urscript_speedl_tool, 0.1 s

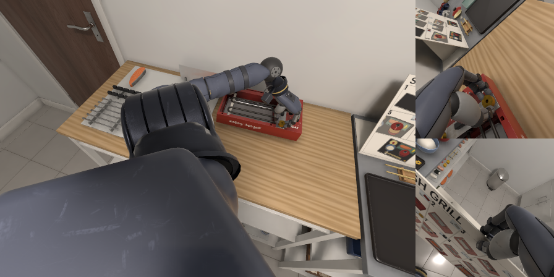R 462 312 -319, -19 98 8, 89 21 -40, 0, tips 15 39 125, 22 53 125, 4 50 126, -12 48 122, -27 50 109. L 287 561 454, -1 100 0, -92 -1 39, 17, tips 15 -31 124, 24 -64 125, 5 -63 125, -10 -42 56, -22 -41 51. Base. Head 73 56. Camera 646, 0 83 56, 100 0 0

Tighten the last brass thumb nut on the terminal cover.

speedl(in_tool([0.000, 0.000, 0.000, 0.00, 0.00, 0.00]), a=5) # right
rq_move(255) # right
set_thumb([0.000, 0.000, 0.000]) # right
set_index([0.000, 0.000, 0.000]) # right
set_middle([0.000, 0.000, 0.000]) # right
set_ring([0.000, 0.000, 0.000]) # right
set_little([0.000, 0.000, 0.000]) # right
speedl(in_tool([-0.001, 0.003, -0.001, 0.04, -0.01, 1.26]), a=5) # left
rq_move(247) # left
set_thumb([0.000, 0.022, 0.011]) # left
set_index([-0.001, -0.011, 0.002]) # left
set_middle([-0.005, -0.010, 0.006]) # left
set_ring([0.000, 0.000, 0.000]) # left
set_little([0.000, 0.000, 0.000]) # left
set_base([0.000, 0.000, 0.00])
set_head([0.00, 0.00])
